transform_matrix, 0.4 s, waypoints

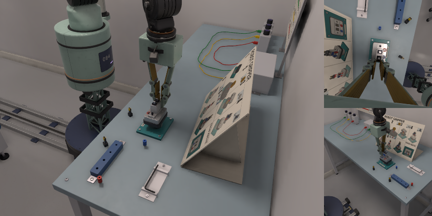R 634 -370 102, 0 0 -100, -100 0 0, 14. Camera 928 -1038 629, -31 73 -61, 91 41 2
matrix: -0.005 -1.000 0.002 0.634 -1.000 0.005 0.002 -0.370 -0.002 -0.002 -1.000 0.102; gripper: 0.014

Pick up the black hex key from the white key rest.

matrix: -0.005 -1.000 0.002 0.634 -1.000 0.005 0.003 -0.370 -0.003 -0.002 -1.000 0.116
